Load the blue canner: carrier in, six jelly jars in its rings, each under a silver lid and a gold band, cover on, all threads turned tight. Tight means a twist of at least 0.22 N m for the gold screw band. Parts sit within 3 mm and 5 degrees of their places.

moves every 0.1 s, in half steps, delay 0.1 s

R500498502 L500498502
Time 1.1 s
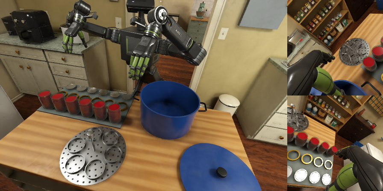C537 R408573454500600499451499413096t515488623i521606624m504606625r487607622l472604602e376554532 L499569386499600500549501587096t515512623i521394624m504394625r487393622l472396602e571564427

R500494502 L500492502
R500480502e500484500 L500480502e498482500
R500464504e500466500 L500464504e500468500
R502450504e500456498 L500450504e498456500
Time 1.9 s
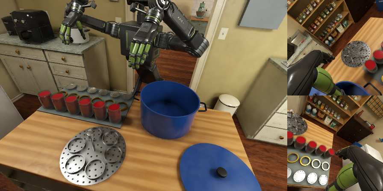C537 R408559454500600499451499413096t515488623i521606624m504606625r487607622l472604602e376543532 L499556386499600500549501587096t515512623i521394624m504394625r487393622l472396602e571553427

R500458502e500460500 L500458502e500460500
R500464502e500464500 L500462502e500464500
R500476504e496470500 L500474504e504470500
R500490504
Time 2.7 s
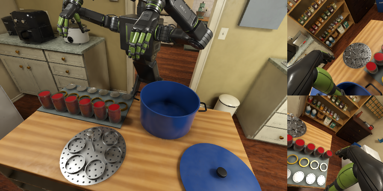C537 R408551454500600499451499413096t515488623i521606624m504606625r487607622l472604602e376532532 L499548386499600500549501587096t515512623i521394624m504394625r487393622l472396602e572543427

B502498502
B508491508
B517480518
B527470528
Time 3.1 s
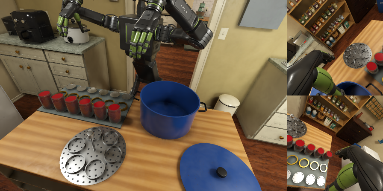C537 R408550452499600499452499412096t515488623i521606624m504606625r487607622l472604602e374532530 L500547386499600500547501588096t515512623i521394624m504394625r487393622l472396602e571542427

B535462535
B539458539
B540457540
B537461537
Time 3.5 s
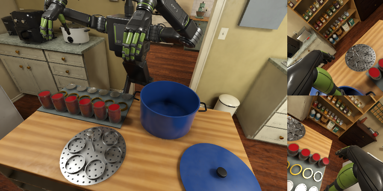C537 R393551437500600499462500408096t515488623i521606624m504606625r487607622l472604602e355533514 L492547381500600500538501592096t515512623i521394624m504394625r487393622l472396602e560542429

B530467531
B521477522
B511488512
hold
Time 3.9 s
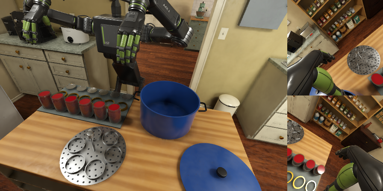C537 R384552423501600500470500405096t515488623i521606624m504606625r487607622l472604602e339532494 L488548375500600500530500595096t515512623i521394624m504394625r487393622l472396602e552542431

hold
hold
hold
hold
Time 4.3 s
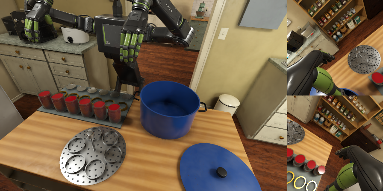C537 R387550425500600499470499405096t515488623i521606624m504606625r487607622l472604602e339532493 L491547377499600499530501595096t515512623i521394624m504394625r487393622l472396602e552542431

hold
hold
hold
hold
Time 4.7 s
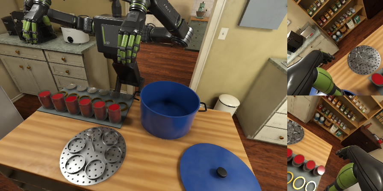C537 R385551423500600500470500405096t515488623i521606624m504606625r487607622l472604602e338532493 L489548376500600500530500595096t515512623i521394624m504394625r487393622l472396602e551542431

R504500504 L500500502t500499500i500501500m500501500r500501500l500501500
R509516507500494500500 L489514491t500489501i500512501m500512500r500512500l500509505
R517536515500484500500 L476532478500498500500t500488501i500514501r500512500l500508504
R532562524500474500500 L461554458500496500500t500486501i500513500m500512500r500512500
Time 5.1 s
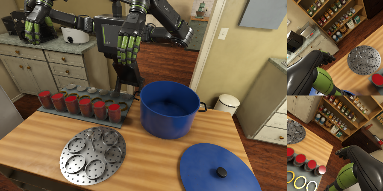C537 R387554425500600499473499404096t515488623i521606624m504606625r487607622l472604602e338533493 L488550374499600500530501595088t515505624i521403625m504401625r488401622l472400605e551543431

R546584533500466500500 L448574445500494498500t500494501i500502500m500501500l501505502
R553594537500462500500 L442584438t500481500i500508501m500505500r500505500l500504501
R553594537500460498500 L440586436498494500500t500495500i500504500m500502500r500503500
R553594539500460498500e490544507 L442586438498494500500t501483499i500511500m500506500
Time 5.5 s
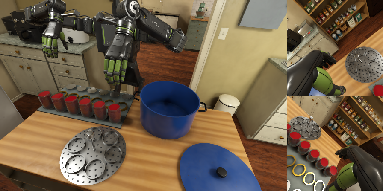C537 R397572431499600499498499400096t515488623i521606624m504606625r487607622l472604602e335542495 L477566362500600500527500596063t515489625i521413626m504408625r488410622l473411609e543548425

R555596538500462498500e494542502 L442586438498494500500t500507500i500497500m500502500
R555596536502462500500 L442584438498494500500
R552596533502462500500 L444586436498494500500l499496499e418526477
R550598529500462498500e501532492 L444586438498496500500t500504499e415524484
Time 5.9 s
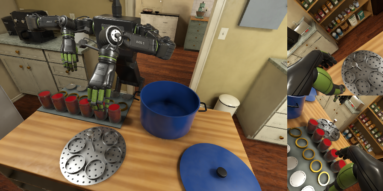C537 R409593438499600500527500404096t515488623i521606624m504606625r487607622l472604602e333551495 L464585348500600501522499598065t515492625i521412626m504411625r488411622l473413610e529555420

R546602527500466498500e505560490 L448590441498496500500e449516489
R536608524500476500500e507578491 L463596460498496500500e431542495
R523614520500484500500e508576499 L483600479t500501500e454558499
R513590515e504552504 L494584494
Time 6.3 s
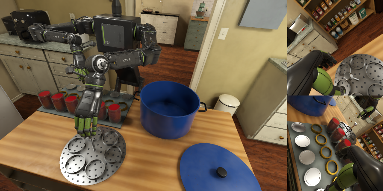C537 R417617443500600501547501412096t515488623i521606624m504606625r487607622l472604602e334564493 L454606337500600501520499598068t515494624i521411626m504411625r488411622l472409609e513561417

R507560512498498498500 L502550500
R504528506 L502526504
R500508502500500500500
hold
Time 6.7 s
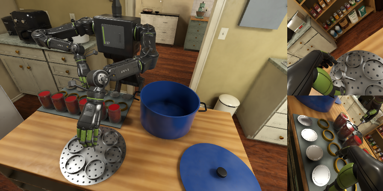C537 R418628444500600500549500413096t515488623i521606624m504606625r487607622l472604602e335573494 L454616337500600500519500598069t515495624i521411626m504411625r488411622l472409609e511568418

hold
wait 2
R500496502 L500496504
R502494502 L502494506
hold
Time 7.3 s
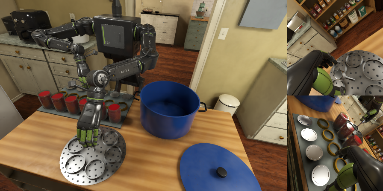C537 R418628444500600500550500413096t515488623i521606624m504606625r487607622l472604602e335573494 L454616337500600500519500598069t515495624i521411626m504411625r488411622l472409609e511568418

hold
hold
L496504506t500494500i500503499m500506500r500506500l500505501
L491510511t500488500i500509499m500512500r500512500l500512500
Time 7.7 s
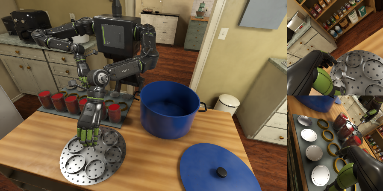C537 R418628444500600500549500413096t515488623i521606624m504606625r487607622l472604602e335572494 L454616337500600500519500598068t515495624i521412626m504412625r488411622l472410609e511568418

L493510511t500488500i500511500m500512500r500512500l500511500
Lt500489500i500512500m500512500r500512500l500509499
Lt500490500i500512500m500512500r500512500l500512500
Lt500491500i500512500m500512500r500512500l500512500
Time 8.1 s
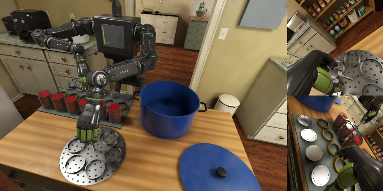C537 R418628444500600500550500413096t515488623i521606624m504606625r487607622l472604602e335572494 L453618338500600500519500598040t515481624i521425625m504427626r488427622l472424609e511569418

Lt500490500i500512500m500513500r500512500l500512500
Lt500490500i500511500m500506500r500506500l500505500
Lt500500499i500501500m500501500r500505500l500505500
Lt501490497i500505498m500502498
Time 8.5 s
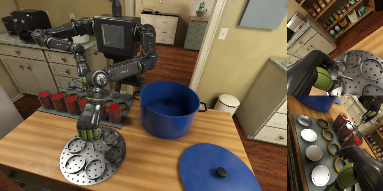C537 R418628444500600500550500413096t515488623i521606624m504606625r487607622l472604602e335572494 L453618338500600500519500598022t515474625i521436626m504438626r488439622l472437609e511569418

Lt502479493i499510496m500505497
R500498502 Lt503472490i499515495m500507497
hold
Lt502473490i499517494m501509497r500502500l500502500
Lt502476492i499516495m501508497
Lt501481495i500513496m501507498
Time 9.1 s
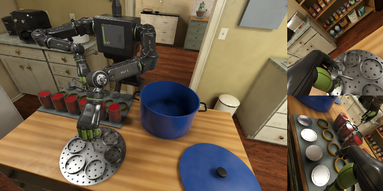C537 R418628444500600500550500413096t515488623i521606624m504606625r487607622l472604602e335572494 L453618338500600500519500598020t515471624i521436626m504438625r488443622l472441609e511569418

Lt501481494
L502494502t501480494
L500490502
L500478502t501479493i498514496m500507497
L500462504t502476492i498515495m500508497
L500432504t503473490i499517494m500509496
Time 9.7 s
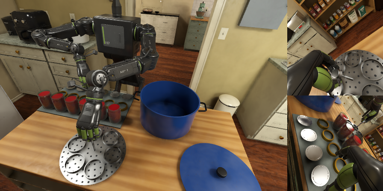C537 R418628444500600500549500413096t515488623i521606624m504606625r487607622l472604602e335572494 L453616338500600501519499598020t515472624i521436626m504438626r488443622l472441609e511569418

L500404504
L500382504
L500376506
L507376510e488432501
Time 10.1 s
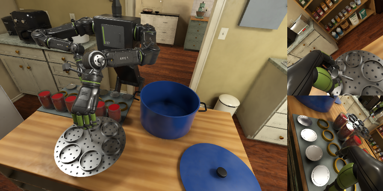C537 R418628444500600500549500413096t515488623i521606624m504606625r487607622l472604602e335572494 L453597338500600500519500598019t515471624i522436626m503439626r488443622l472441609e511561417

L519382515
L546400531
L569424549
L590458560
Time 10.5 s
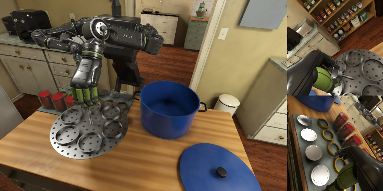C537 R418628444500600500549500413096t515488623i521606624m504606625r487607622l472604602e335573494 L459574342500600500519500598019t515471624i522436626m503439626r488443622l472441609e514549418

L601482565
L603496567
L601498567i498518493
L599500568e604512551
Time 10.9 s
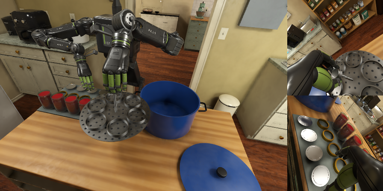C537 R418628444500600500550500413096t515488623i521606624m504606625r487607622l472604602e335573494 L480571356500600499519501598019t515471624i522436626m503439626r488443622l472441609e538551423

L597498568502500502500
L597498568
L599498570
L599496570
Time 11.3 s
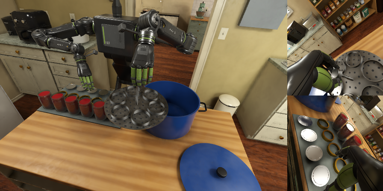C537 R418628444500600500550500413096t515488623i521606624m504606625r487607622l472604602e335572494 L501572370500600499519501598019t515471624i522436626m503439626r488443622l472441609e560553435

L599496568
L599498568
L595496568
L588496562
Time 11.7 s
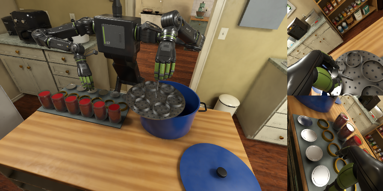C537 R419628444500600500550500413096t515488623i521606624m504606625r487607622l472604602e335572494 L523572384500600499519501598019t515471624i522436626m503439626r488443622l472441609e576555454

L576494553
L555494538
L532494526
L513496513
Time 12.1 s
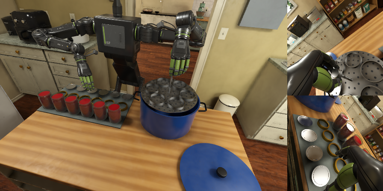C537 R419628444500600500550500413096t515488623i521606624m504606625r487607622l472604602e335572494 L538572393500600500519500598019t515471624i522436626m503439626r488443622l472441609e585555471

hold
L498494502
hold
hold
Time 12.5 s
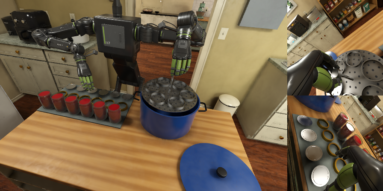C537 R418628444500600500549500413096t515488623i521606624m504606625r487607622l472604602e335572494 L539572394500600500519500598019t515471624i522436626m503439626r488443622l472441609e585555474

hold
L496492504
hold
hold
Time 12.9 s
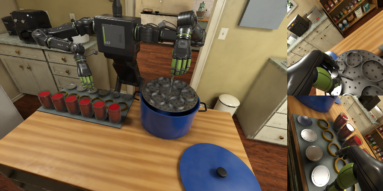C537 R418628444500600500550500413096t515488623i521606624m504606625r487607622l472604602e335572494 L539572394500600500519500598019t515471624i522436626m503439626r488443622l472441609e585555473

hold
L502498500498494500500
L504504498498486498500
L504516500498488498500t505474490i498519493m501509496
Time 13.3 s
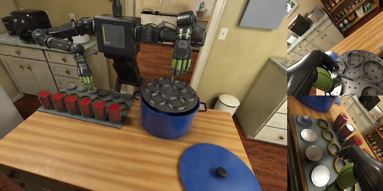C537 R418628444500600500549500413096t515488623i521606624m504606625r487607622l472604602e335572494 L539573394500600499516501599019t515471624i522436626m503439626r488443622l472441609e585555474

L500530502
L498556504
L498582504
L500596504
